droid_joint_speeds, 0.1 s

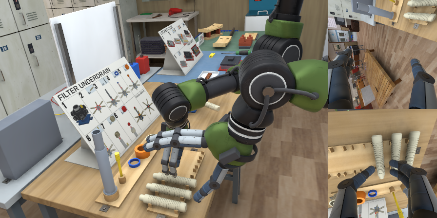R joints -40 5 83 -25 -108 -43, 418 5 69, 13 14 -98, 15 98 16, 32, tips 0 -25 146, 12 23 147, -12 24 147. L joints 1 -40 141 0 -84 -1, 356 225 245, 83 1 -56, -56 0 -83, 126, tips 0 75 145, 12 -74 147, -12 -74 147. Torso joints 754. Base. Camera 257 630 590, 24 -86 -45, -97 -22 -10

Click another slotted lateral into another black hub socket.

[0.00, 0.03, -0.20, 0.03, 0.13, 0.11, 0.75, 0.000, 0.000, 0.000, 0.000, 0.000, 0.000, 0.000, 0.000, 0.000, 0.00, 0.00, 0.00, 0.00, 0.00, 0.00, 0.00, 0.000, 0.000, 0.000, 0.000, 0.000, 0.000, 0.000, 0.000, 0.000, 0.000, 0.000, 0.000, 0.00]
